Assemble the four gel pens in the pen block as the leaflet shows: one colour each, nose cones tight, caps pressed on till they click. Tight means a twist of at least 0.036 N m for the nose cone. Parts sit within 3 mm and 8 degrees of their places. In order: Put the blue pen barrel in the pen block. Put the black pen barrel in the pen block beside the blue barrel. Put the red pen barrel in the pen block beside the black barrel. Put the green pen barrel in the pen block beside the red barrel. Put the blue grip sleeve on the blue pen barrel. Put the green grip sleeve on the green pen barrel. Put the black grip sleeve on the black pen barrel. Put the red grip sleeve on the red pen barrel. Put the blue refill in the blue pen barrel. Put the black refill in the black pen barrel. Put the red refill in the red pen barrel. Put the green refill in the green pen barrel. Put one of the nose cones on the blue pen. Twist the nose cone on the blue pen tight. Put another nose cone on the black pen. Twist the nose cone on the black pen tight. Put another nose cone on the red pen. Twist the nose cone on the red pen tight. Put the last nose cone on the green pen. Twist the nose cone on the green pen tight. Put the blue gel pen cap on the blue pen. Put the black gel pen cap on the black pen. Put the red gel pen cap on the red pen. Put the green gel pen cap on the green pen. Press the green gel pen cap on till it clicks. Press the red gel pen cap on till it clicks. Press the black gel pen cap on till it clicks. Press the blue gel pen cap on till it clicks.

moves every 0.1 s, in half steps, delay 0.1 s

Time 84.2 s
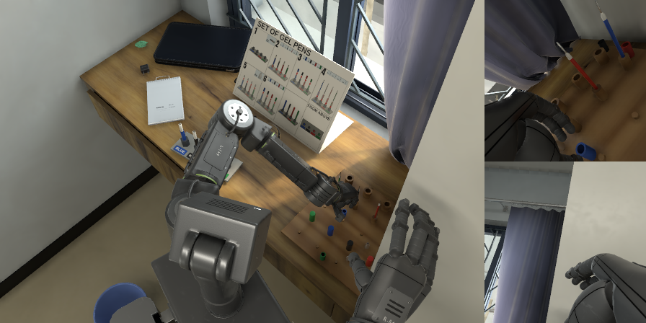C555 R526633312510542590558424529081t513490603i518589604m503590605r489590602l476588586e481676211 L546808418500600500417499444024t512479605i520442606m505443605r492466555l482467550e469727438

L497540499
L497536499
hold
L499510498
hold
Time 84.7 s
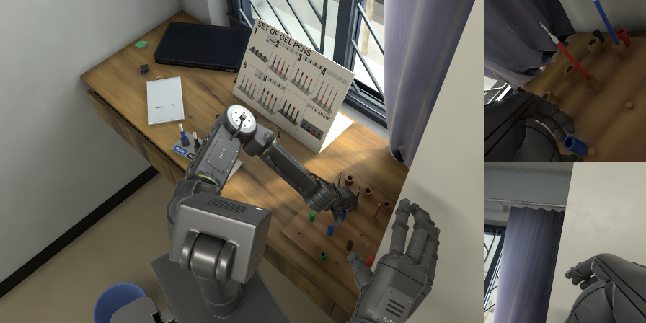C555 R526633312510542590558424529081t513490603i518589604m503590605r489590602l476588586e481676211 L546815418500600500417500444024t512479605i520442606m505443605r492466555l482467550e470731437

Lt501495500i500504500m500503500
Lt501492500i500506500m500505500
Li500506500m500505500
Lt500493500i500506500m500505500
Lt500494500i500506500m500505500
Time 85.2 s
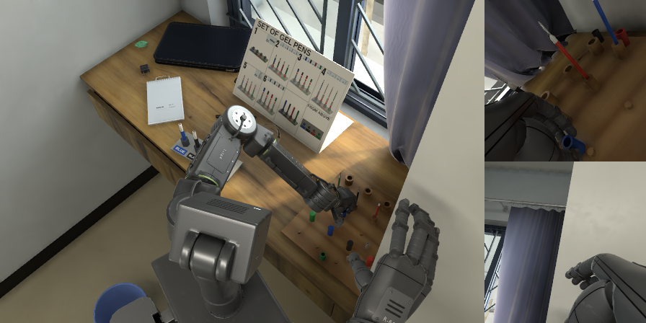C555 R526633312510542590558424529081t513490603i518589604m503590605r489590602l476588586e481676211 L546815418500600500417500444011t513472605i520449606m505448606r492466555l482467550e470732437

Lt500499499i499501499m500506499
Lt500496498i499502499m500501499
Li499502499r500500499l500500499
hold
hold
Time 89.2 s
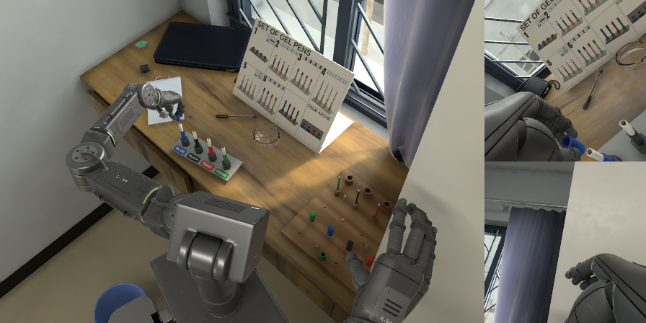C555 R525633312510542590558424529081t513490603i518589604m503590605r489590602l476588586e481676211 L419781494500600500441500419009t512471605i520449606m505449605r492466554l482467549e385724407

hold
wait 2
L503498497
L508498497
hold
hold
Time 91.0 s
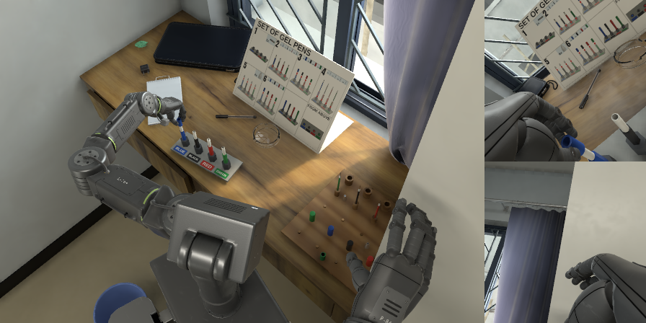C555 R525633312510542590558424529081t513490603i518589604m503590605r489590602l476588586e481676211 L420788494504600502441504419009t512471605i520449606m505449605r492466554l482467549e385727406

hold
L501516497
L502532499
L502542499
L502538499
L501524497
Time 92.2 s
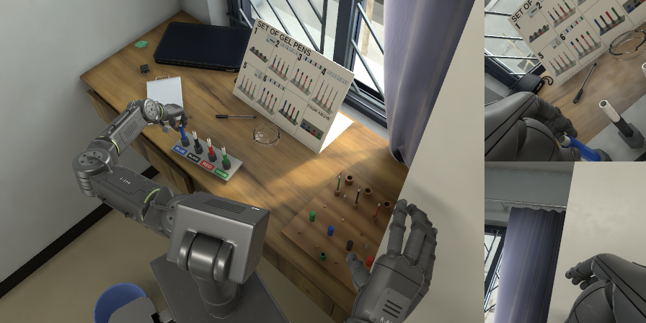C555 R525633312510542590558424529081t513490603i518589604m503590605r489590602l476588586e481676211 L419795494504600502441504419009t512471605i520449606m505449605r492466554l482467549e386730407

Lt500501500i500499500m500500501
Lm500499500
Lt500502500i500498500m500498500
Lt500502500i500498500m500497500
Lt500503500i500497500m500497500
Lt500506500i500494500m500495500
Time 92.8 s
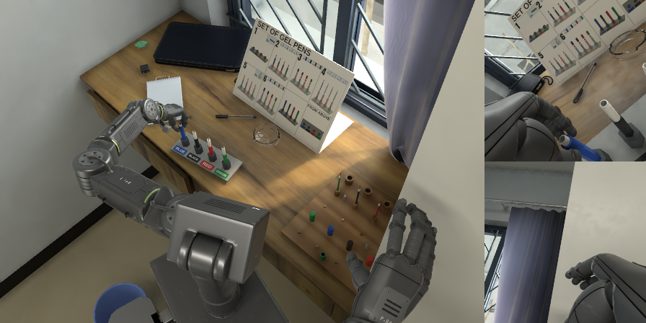C555 R525633312510542590558424529081t513490603i518589604m503590605r489590602l476588586e481676211 L419795494504600502441504419014t512474605i520447606m505446606r492466554l482467549e386730407

Li500496500m500497500r500500501l500500501
hold
hold
Lm500500499
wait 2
Li500500499
hold
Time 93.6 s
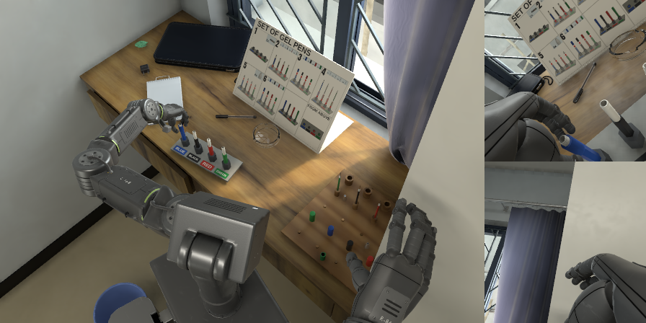C555 R525633312510542590558424529081t513490603i518589604m503590605r489590602l476588586e481676211 L419795494504600502441504419023t512479605i520443605m505443605r492466555l482467550e386730407

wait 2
L502480499
L503462497
L509442490
L520434478500502500500
L546444456500506500500
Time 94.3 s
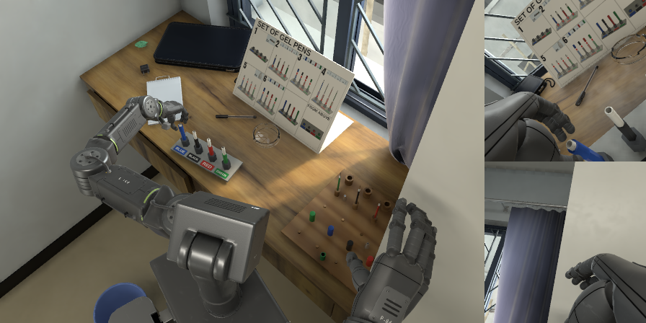C555 R525633312510542590558424529081t513490603i518589604m503590605r489590602l476588586e481676211 L420789493504600502441504419024t512479605i520443605m505443605r492466555l482467550e384727405

L567460433500512500500e478474468
L586482413500518500500e479480467
L595496404498524501500e483486470
L599504398498526501500e488486479
L601508397498528501500e493488488
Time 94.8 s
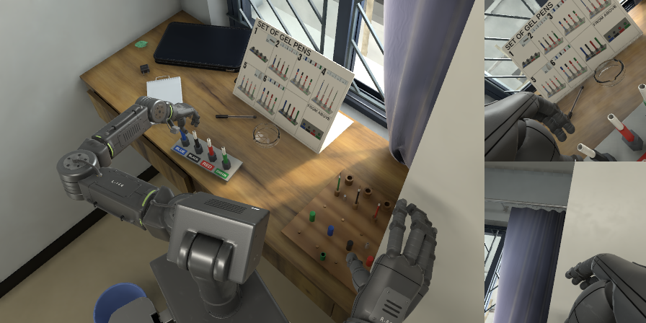C555 R525633312510542590558424529081t513490603i518589604m503590605r489590602l476588586e481676211 L433783480503600502434504425024t512479605i520443605m505443605r492466555l482467550e381722400

L601510397500530500500e499490496
L601510397500530500500e501490502
L602510399498530501500e507496512
L601512397498530501500e508504516
L601510397498530501500
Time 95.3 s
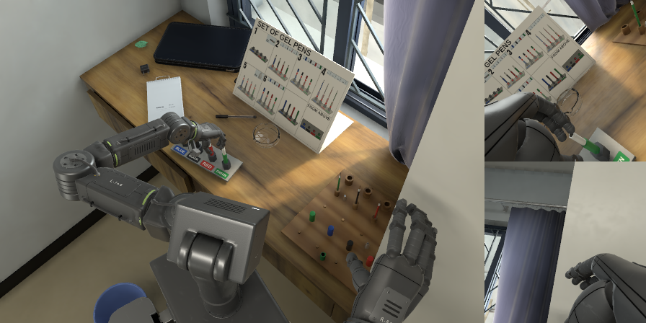C555 R525633312510542590558424529081t513490603i518589604m503590605r489590602l476588586e481676211 L453785460503600502420503440024t512479605i520443605m505443605r492466555l482467550e380720399

L601510397498530501500
L602510399498530501500e527512545
L602510399497530499500e534520552
L600510400499530498500e540522558
L599510398500530500500e558520571
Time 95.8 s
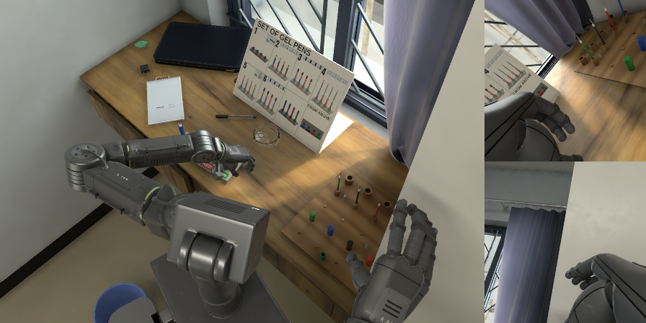C555 R525633312510542590558424529081t513490603i518589604m503590605r489590602l476588586e481676211 L476787436502600500408502460024t512479605i520443605m505443605r492466555l482467550e386723409

L599508398500530500500
L598508400501528502500e594496595
L598508400500528500500e618482602
L600510400500528500500
L599510398498530501500
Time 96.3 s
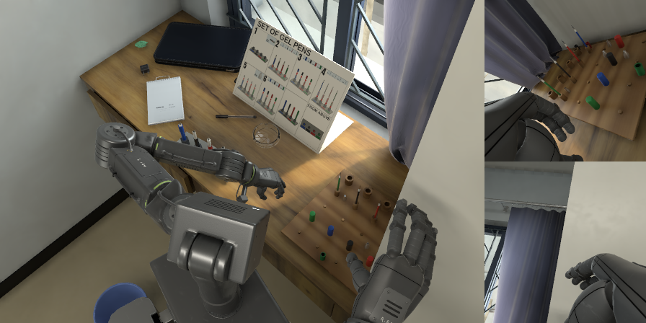C555 R525633312510542590558424529081t513490603i518589604m503590605r489590602l476588586e481676211 L496789416501600501402501480024t512479605i520443605m505443605r492466555l482467550e406722428

L599510398498530501500
L597512399500530500500
L595516399500528500500
L588526408500524500500
L575540419500520500500
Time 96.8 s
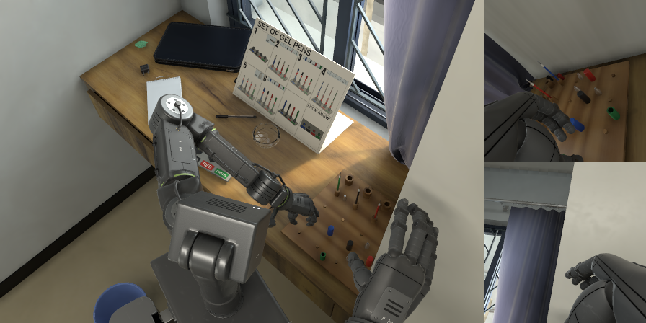C555 R526633312510542590558424529081t513490603i518589604m503590605r489590602l476588586e481676211 L515792397500600501400500499024t512479605i520443605m505443605r492466555l482467550e436721440

L556556439499514498500
L538568458499510498500e581542489
L520564478e550536490
L507552491
L499530498
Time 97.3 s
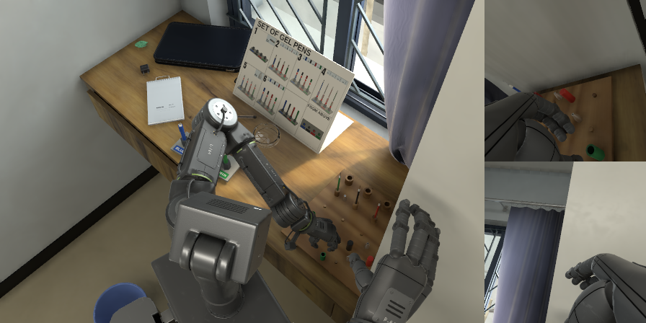C555 R526633312510542590558424529081t513490603i518589604m503590605r489590602l476588586e481676211 L527804385500600500400500510024t512479605i520443605m505443605r492466555l482467550e460729440

hold
hold
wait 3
L497500499
L496500499
hold
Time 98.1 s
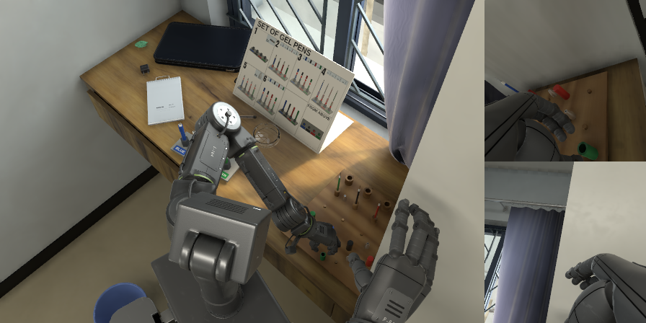C555 R526633312510542590558424529081t513490603i518589604m503590605r489590602l476588586e481676211 L527807385500600500400500510024t512479605i520443605m505443605r492466555l482467550e460730439

hold
hold
L499516496
L500532494
L502542493
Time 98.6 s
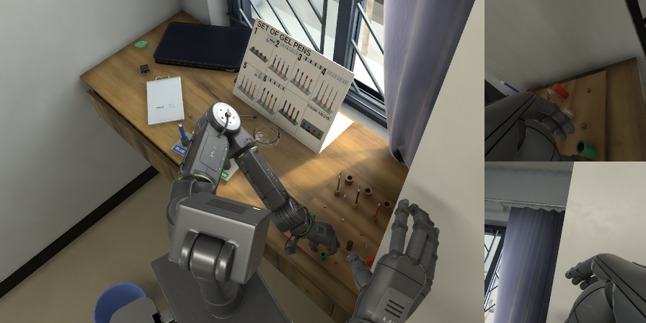C555 R526633312510542590558424529081t513490603i518589604m503590605r489590602l476588586e481676211 L526809384500600500400500510024t512479605i520443605m505443605r492466555l482467550e460730439

L501538497
L500524500500500500500
L497512499
hold
Lt501496499i500502500m500502500
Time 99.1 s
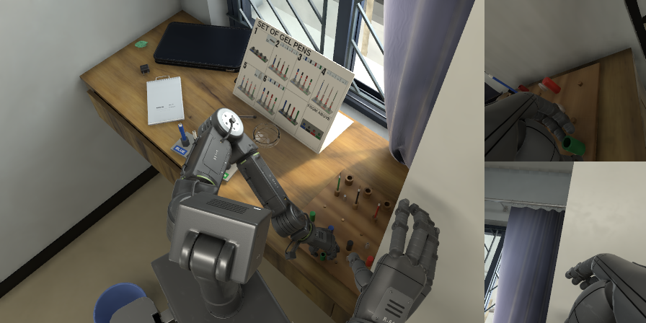C555 R526633312510542590558424529081t513490603i518589604m503590605r489590602l476588586e481676211 L527815384500600500400500510024t512479605i520443605m505443605r492466555l482467550e462735438

Lt501494499i500504500m500504500
Lt500494500
Li500504500m500504500
Lt500497500i500504500m500504500
Lt500496500i500504500m500504500
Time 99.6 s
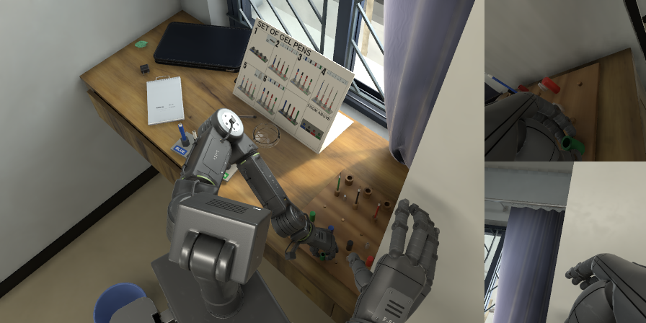C555 R526633312510542590558424529081t513490603i518589604m503590605r489590602l476588586e481676211 L527815384500600500400500510012t512473605i520448605m505448605r492466555l482467550e462735438

Lt500499500i500504500m500499500
Li500504500
Lt500498499i499500500m500501500
Lr500500499l500500499
hold
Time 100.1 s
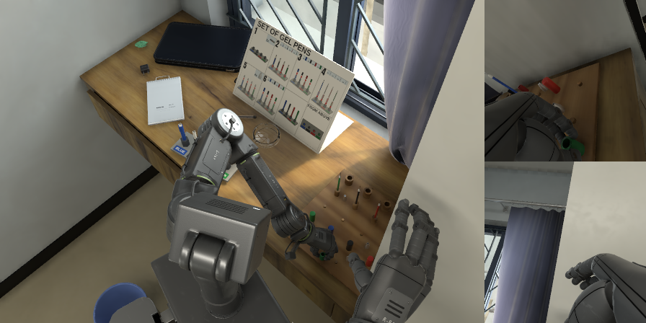C555 R526633312510542590558424529081t513490603i518589604m503590605r489590602l476588586e481676211 L527815384500600500400500510010t512472604i520450605m505448605r492466555l482467550e462735438

hold
L500482500
L499464503
L488444513500498500500
L474432529500494500500e452450513
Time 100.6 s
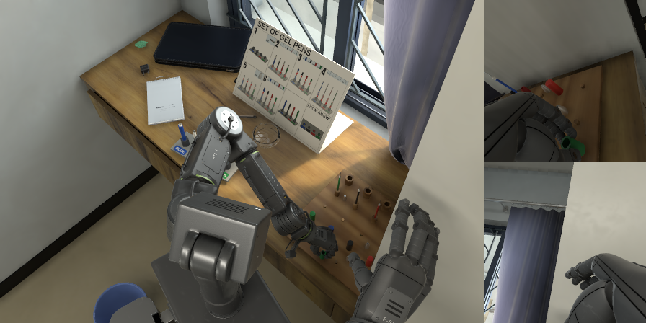C555 R526633312510542590558424529081t513490603i518589604m503590605r489590602l476588586e481676211 L527811384500600500400500510010t512472604i520449605m505448606r492466554l482467549e461734439

L452430554500486500500
L434436575500480500500
L420446589500474500500
L415454595500472500500
L412460598501472502500
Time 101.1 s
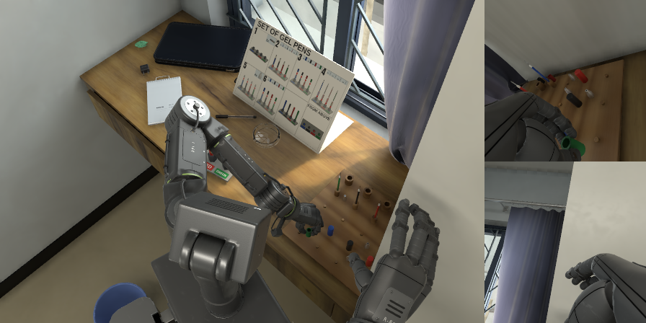C555 R526633312510542590558424529081t513490603i518589604m503590605r489590602l476588586e481676211 L515798398501600500400501497010t512472604i520449605m505448606r492466554l482467549e441724441

L413462600501470502500
L413462600501470502500
L413462600500470500500
L414462602500470500500
L414462602500470500500
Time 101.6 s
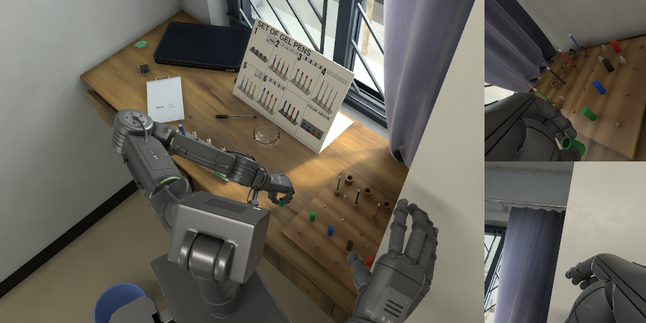C555 R525633312510542590558424529081t513490603i518589604m503590605r489590602l476588586e481676211 L495789421500600500403500474010t512472604i520449605m505448606r492466554l482467549e403721426

L414462602501470502500
L414462602501470502500
L416460601503470501500e441486437
Re498500501 L416460601503470501500e453488442
L415460599501472502500e465490451
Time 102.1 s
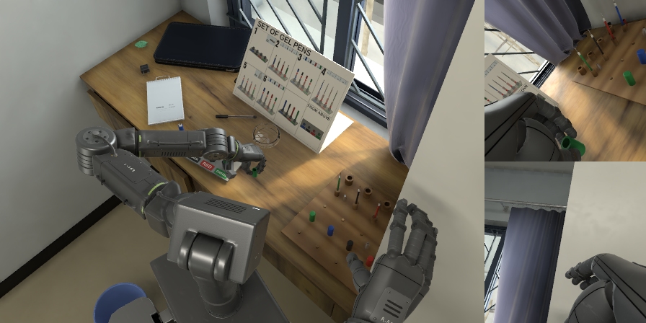C555 R525633312510542590558424529081t513490603i518589604m503590605r489590602l476588586e481676211 L477781442500600500411500454010t512472604i520449605m505448606r492466554l482467549e388717411

L415462599500472500500e470490458
L417468599500472500500e478492468
L420476595502474499500e485494478
L431496580501482502500e495500491
L447516564501488502500
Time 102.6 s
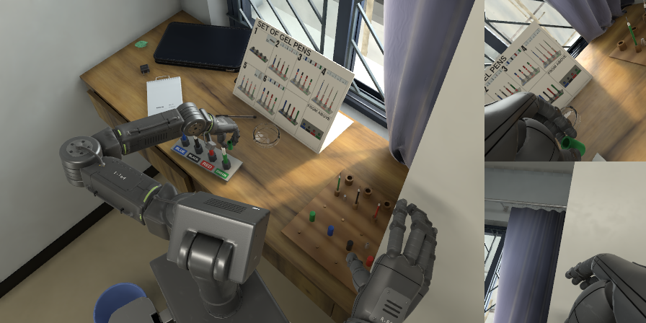C555 R525633312510542590558424529081t513490603i518589604m503590605r489590602l476588586e481675211 L460776463500600500421500438010t512472604i520449605m505448606r492466554l482467549e383716405

L469532539
L485536518
hold
L499512498
hold
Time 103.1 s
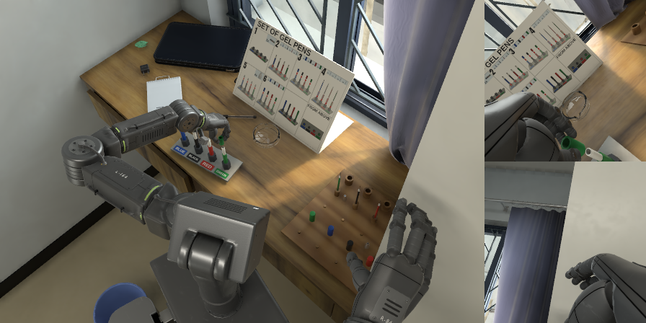C555 R525633312510542590558424529081t513490603i518589604m503590605r489590602l476588586e481676211 L456781468500600500423500436010t512472604i520449605m505448606r492466554l482467549e384716406

hold
L502500499
L502500499
L502506499504500499500
L506514498509500497500
L505522496511500496500
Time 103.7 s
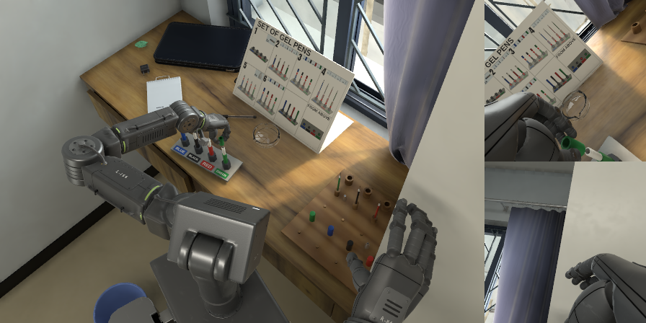C555 R525633312510542590558424529081t513490603i518589604m503590605r489590602l476588586e481676211 L456782468500600501423501436010t512472604i520449605m505448606r492466554l482467549e384717406

L505524496
L503524497
L503520497
L502516499
hold
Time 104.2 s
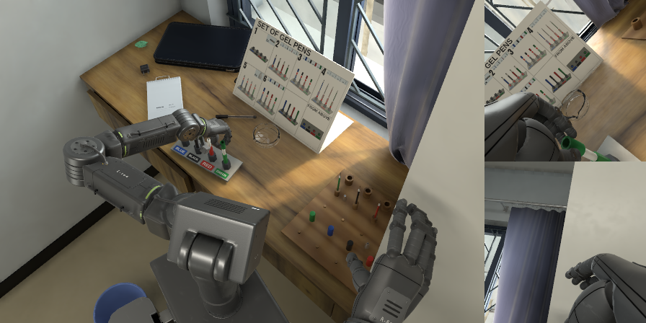C555 R525633312510542590558424529081t513490603i518589604m503590605r489590602l476588586e481676211 L456787467502600505423505437010t512472604i520449605m505448606r492466554l482467549e384717406

hold
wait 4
L504498499
hold
hold
hold
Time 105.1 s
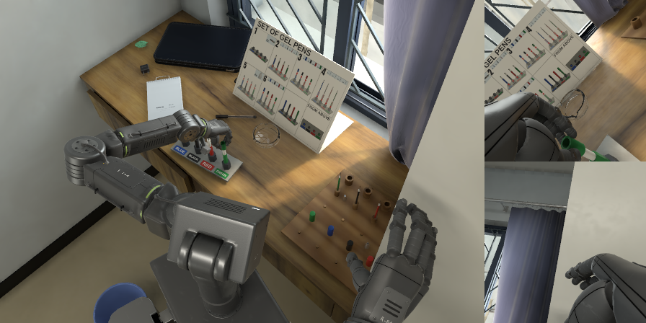C555 R525633312510542590558424529081t513490603i518589604m503590605r489590602l476588586e481676211 L456788468502600505423504437010t512472604i520449605m505448606r492466554l482467549e385717407

L501516497
L499532498
L499542498
L499538498
L501526497
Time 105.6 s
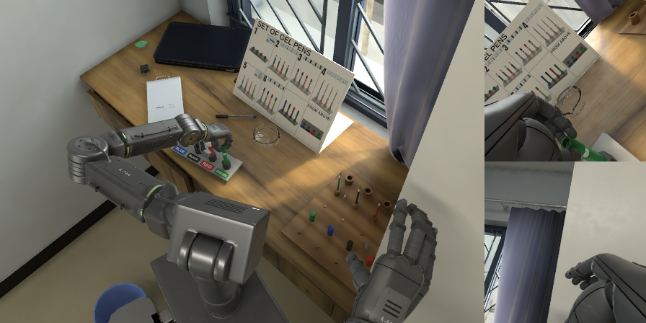C555 R525633312510542590558424529081t513490603i518589604m503590605r489590602l476588586e481676211 L456793467502600505423504437010t512472604i520449605m505448606r492466554l482467549e386718409

hold
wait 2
Lt500499500
Lm500501500
Lt500501500i500499500m500499500
Lt500501500i500498500m500498500
